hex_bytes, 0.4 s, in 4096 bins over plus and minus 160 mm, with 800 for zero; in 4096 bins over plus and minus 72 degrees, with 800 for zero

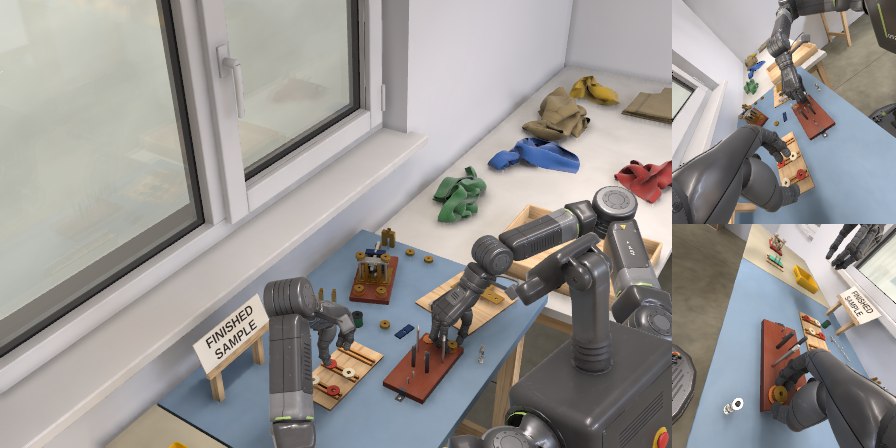R 220 1133 1243, 0 100 -1, -89 0 -45, 22, tips 15 28 124, 24 64 126, 6 65 126, -10 40 66, -22 39 59. L -37 976 1057, 0 100 0, -55 0 -83, 39, tips 15 -20 125, 24 -74 125, 7 -74 126, -10 -40 66, -22 -39 59. Base. Camera 1167, -2 54 84, 100 4 0

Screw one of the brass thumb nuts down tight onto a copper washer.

80380A8087F67FB7BCF6F8108627EC7F87BD7EE8007C57E8800800800800800800802805800800800800975800800800800800800800800800800800800800800800800800800
